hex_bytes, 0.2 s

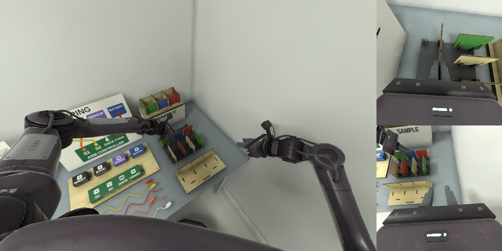R 247 537 344, -38 71 59, 84 0 54, 29. L -62 681 505, 57 73 37, 54 0 -84, 3. Base. Head 11 50. Camera 749, 0 77 64, 100 0 0

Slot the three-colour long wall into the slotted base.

800800800800800800BCE8B880173C800800800FF0800800800800800
